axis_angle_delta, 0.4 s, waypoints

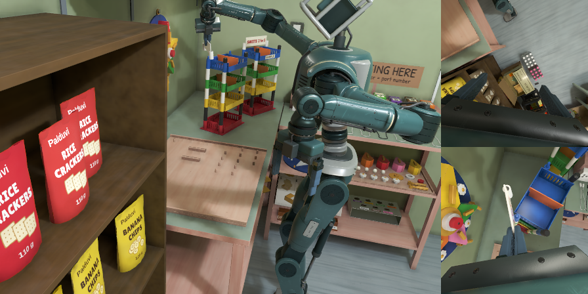R 593 -321 1278, 10 -47 -87, -91 -40 11, 3. L 121 558 1113, 1 0 -100, -79 61 -1, 110. Base. Camera 143 1417 1580, 18 -89 -42, -97 -23 7

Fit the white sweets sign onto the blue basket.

right position: -1.8 -8.0 0.8; rotation: 0.02 -0.15 -0.99 26.6; gripper: 0.0
left position: 0.0 0.0 0.0
base: 0.0 0.0 0.0
